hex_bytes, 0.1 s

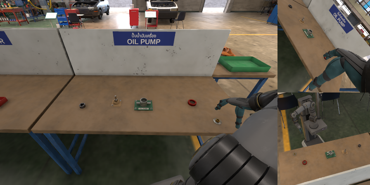R 355 384 332, 0 100 0, -25 0 97, 81, tips 13 -10 103, 20 89 104, 5 90 105. Base. Camera 1434, 0 62 79, 100 0 0

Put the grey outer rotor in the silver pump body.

80080080080080080000080080080080080080080080080095188977F
